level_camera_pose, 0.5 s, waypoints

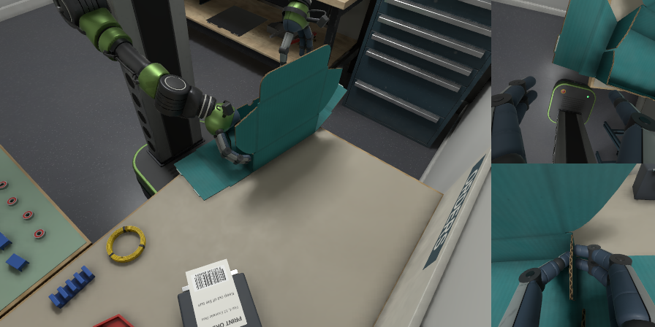R 18 589 489, 59 49 -64, -75 3 -66, 0, tips 0 -6 143, 12 8 141, -12 8 141. L 151 513 793, 7 98 -18, -60 -10 -79, 109, tips 0 64 146, 12 -63 147, -12 -63 147. Base. Camera 1447, 1 78 62, 100 -2 0
R505647372559549436425503434000t500500500i500500500m500500500 L538628448507598482440490421109t500500500i500500500m500500500 B500500500

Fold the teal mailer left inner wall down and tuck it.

R504649372559549436426503433000t500516492i500486493m500487494 L560644462499588452426468441108
